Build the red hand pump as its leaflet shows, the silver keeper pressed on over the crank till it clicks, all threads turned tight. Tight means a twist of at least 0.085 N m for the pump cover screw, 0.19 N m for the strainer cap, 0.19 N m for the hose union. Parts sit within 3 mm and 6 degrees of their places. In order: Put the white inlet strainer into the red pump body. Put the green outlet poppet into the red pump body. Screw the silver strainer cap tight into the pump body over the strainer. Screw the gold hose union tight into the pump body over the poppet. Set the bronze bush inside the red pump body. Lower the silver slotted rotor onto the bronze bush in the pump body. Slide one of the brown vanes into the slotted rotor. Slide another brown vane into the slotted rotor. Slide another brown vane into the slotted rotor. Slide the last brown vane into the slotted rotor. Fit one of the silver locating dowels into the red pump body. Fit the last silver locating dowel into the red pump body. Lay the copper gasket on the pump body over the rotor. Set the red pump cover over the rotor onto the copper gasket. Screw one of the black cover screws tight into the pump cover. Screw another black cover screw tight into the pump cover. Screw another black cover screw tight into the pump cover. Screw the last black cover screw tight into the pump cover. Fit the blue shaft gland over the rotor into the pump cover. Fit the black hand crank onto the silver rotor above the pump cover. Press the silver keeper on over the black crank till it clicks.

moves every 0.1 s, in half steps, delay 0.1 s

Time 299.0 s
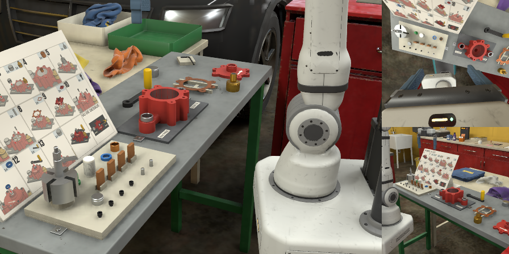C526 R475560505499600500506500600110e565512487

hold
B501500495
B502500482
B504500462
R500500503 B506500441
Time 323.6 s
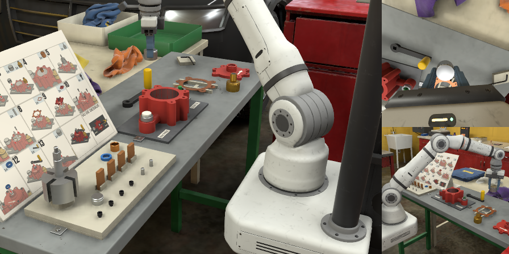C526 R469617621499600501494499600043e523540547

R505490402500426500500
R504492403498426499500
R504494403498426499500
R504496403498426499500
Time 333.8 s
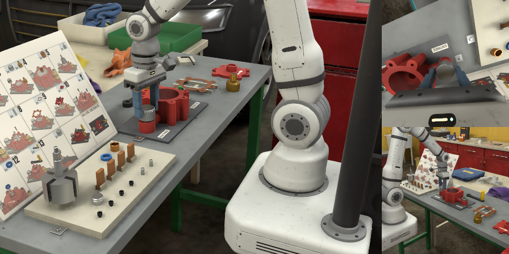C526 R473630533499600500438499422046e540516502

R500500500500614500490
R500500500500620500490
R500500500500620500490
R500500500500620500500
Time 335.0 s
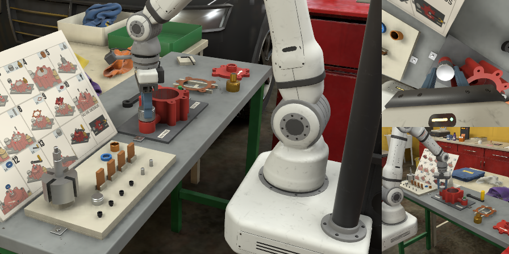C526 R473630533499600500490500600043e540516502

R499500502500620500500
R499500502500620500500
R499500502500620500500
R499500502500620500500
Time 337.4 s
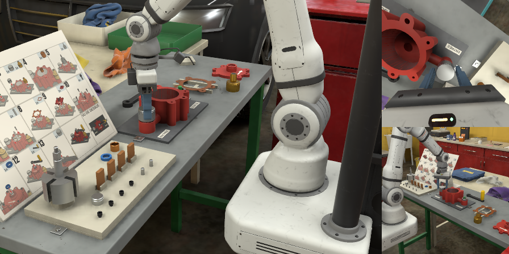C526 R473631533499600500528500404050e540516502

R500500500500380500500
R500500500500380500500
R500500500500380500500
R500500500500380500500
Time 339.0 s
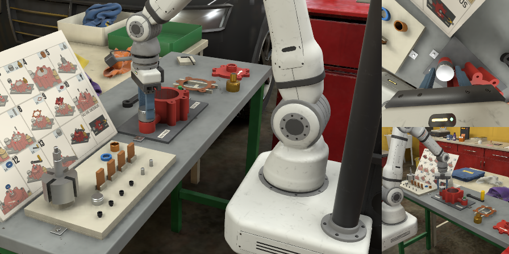C526 R473631533499600500453500588050e540516502

R500498500500380500500
R499500502500380500500
R500500500502380501500
R500500500502380501500
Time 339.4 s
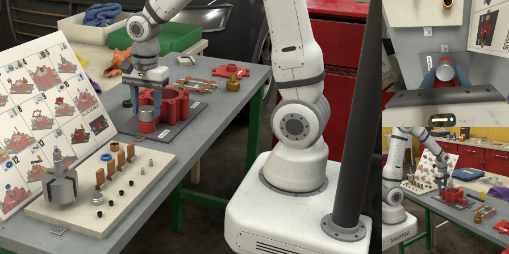C526 R473631533499600500403499525050e540516502

R500498500500380500500
R502498501500380500500
R500500500500388500500
R500500500500426500500
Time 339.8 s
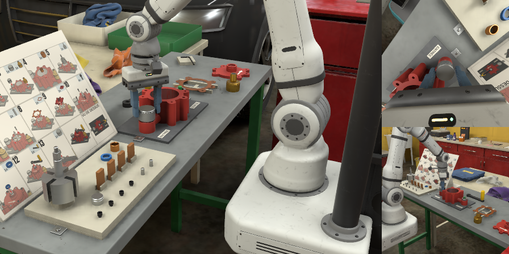C526 R473631533499600500417499444050e540516502

R500500500
R500500500500494500500
hold
hold
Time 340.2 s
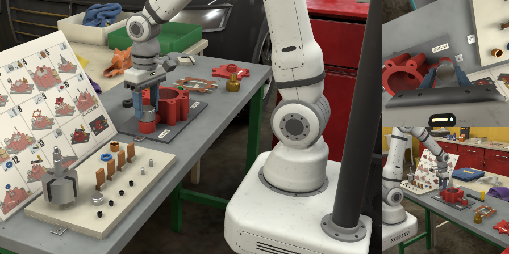C526 R473631533499600500440499420050e540516502

R500500500500502500460
R500500500500510500460
R500500500500548500460
R500500500500588500500
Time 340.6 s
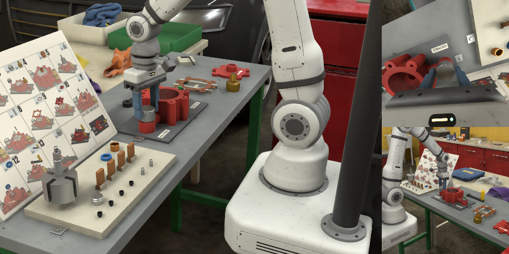C526 R473631533499600500436499423046e540516502

R500500500500614500460
R500500500500620500490
R500500500500620500490
R500500500500620500490
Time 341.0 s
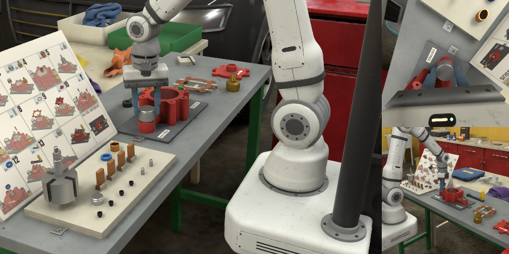C526 R473631533499600500400499491043e540516502

R500500500500620500500
R500500500500620500500
R500500500500620500500
R498500499500620500500
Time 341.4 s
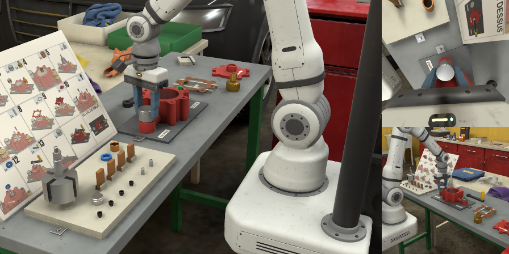C526 R473631533499600500426499567043e540516502

R498500499500620500500
R498500499500620500500
R498500499500620500500
R498500499500620500500
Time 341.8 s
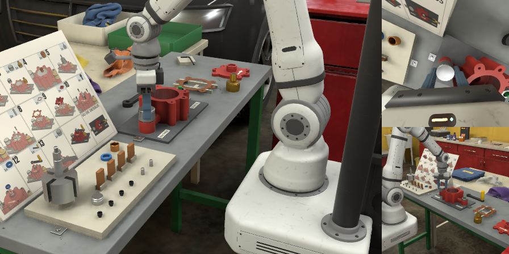C526 R473631533499600500501500600043e540516502

R498500499500620500500
R500500500499620502500
R499500502499620502500
R499500502500622500500
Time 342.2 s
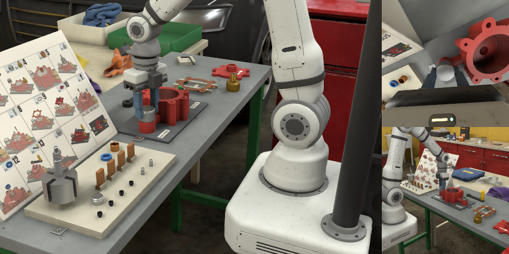C526 R473631533499600500574501567043e540516502

R499500502500622500500
R499500502499620502500
R499500502499620502500
R499500502500620500500
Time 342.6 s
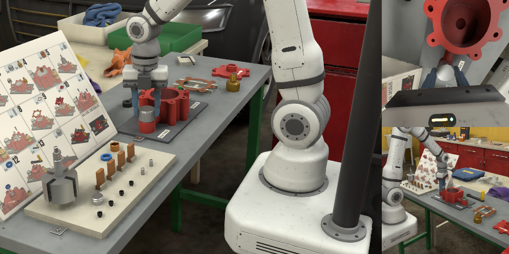C526 R473631533499600500599501489043e539516502

R500500500500620500500
R500500500500620500500
R500500500500620500500
R502500501500620500500
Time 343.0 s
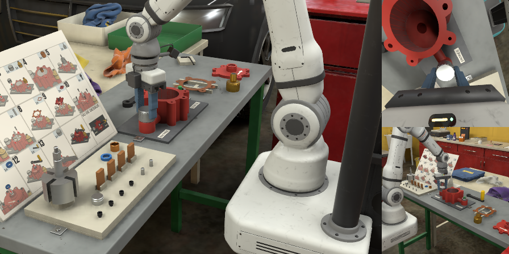C526 R473631533499600500559500419043e539516502

R502500501500620500500
R502500501500614500500
R500500500500574500500
R500500500500532500500
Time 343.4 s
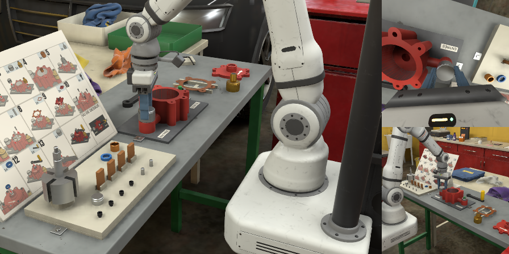C526 R473631533499600500483500401043e539516502

hold
hold
R501500498500456500510
R501500498500412500507
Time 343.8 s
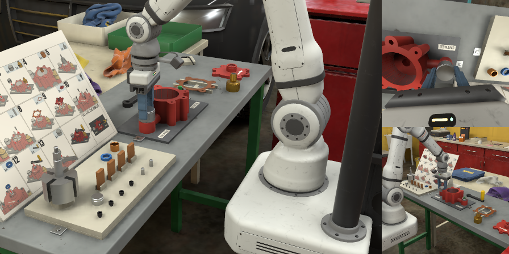C526 R473631533499600500478500402043e539516502

R500500500500388500500
R500498500500388500500
R500500500500388500500
R500500500500388500500
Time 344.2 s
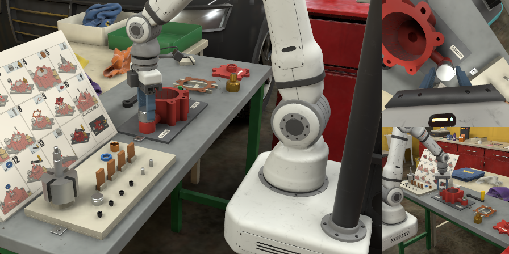C526 R473631533499600500551500414050e539516502

R500500500500388500500
R500498500500388500500
R502498501500388500500
R502500501500388500500
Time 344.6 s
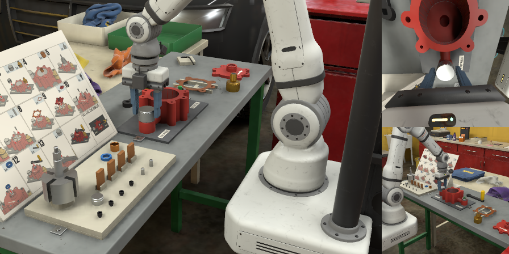C526 R473631533499600500597501475050e539516502

R500500500500388500500
R500500500500388500500
R500500500500388500500
R500500500500388500500
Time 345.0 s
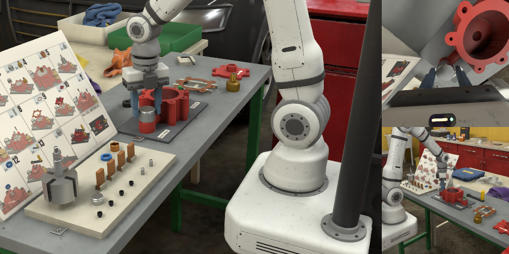C526 R473631533499600500586501551050e540516502

R500500500500388500500
R500500500500388500500
R500500500500388500500
R500500500500388500500
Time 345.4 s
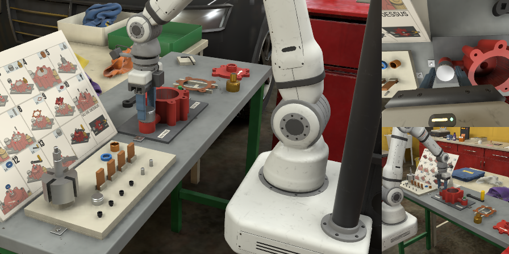C526 R473631533499600500525501597050e540516502

R500498500500388500500
R500498500500394500500
R500500500502430501500
hold
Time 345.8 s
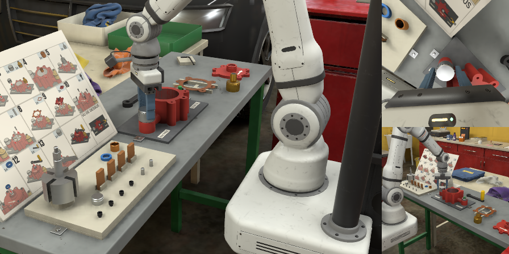C526 R473631533499600499453500588050e539516502

R500500500500496500500
hold
hold
R500500500500502500460
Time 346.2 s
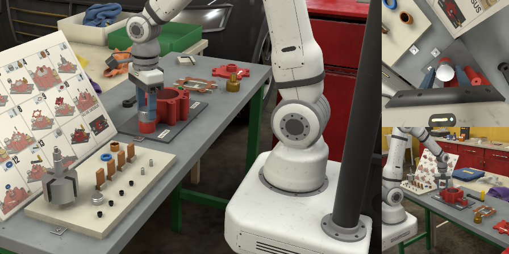C526 R473631533499600500448500586050e539516502

R500500500500508500460
R500500500500542500460
R500500500500580500460
R500500500500604500490
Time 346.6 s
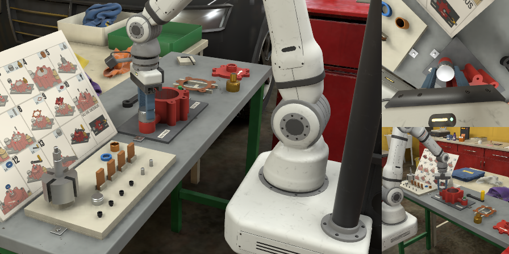C526 R473631533499600500465500594043e539516503

R500498500500610500490
R500498500500612500490
R500498500500612500500
R500498500500610500500
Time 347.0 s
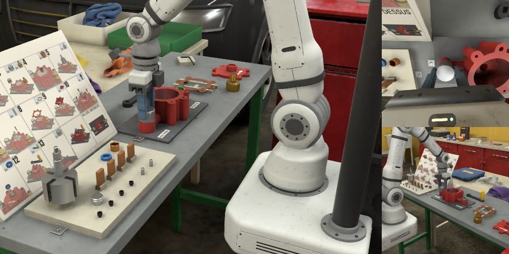C526 R473631533499600500540501592043e539516502

R500498500500606500500
R500498500500588500500
R500498500498568499500
R500498500498554499500
